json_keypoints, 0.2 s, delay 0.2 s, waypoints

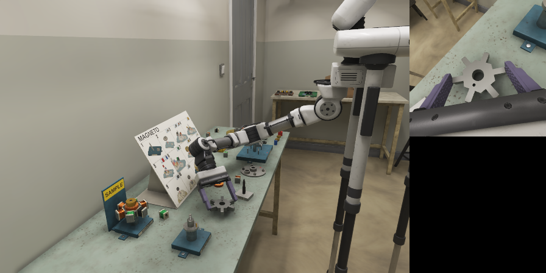R 556 473 41, -57 48 -67, 65 76 -1, 94. Base. Camera 274 1236 551, 38 -87 -31, -92 -39 -4
{"arm": {"points": [624.7, 415.0, 121.3, 519.3, 429.8, 42.1, 593.6, 515.7, 40.6]}, "base": [0.0, 0.0, 0.000]}

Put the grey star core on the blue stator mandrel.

{"arm": {"points": [582.1, 438.9, 194.5, 504.6, 479.5, 97.4, 601.7, 514.8, 89.9]}, "base": [-0.3, 0.4, 0.000]}
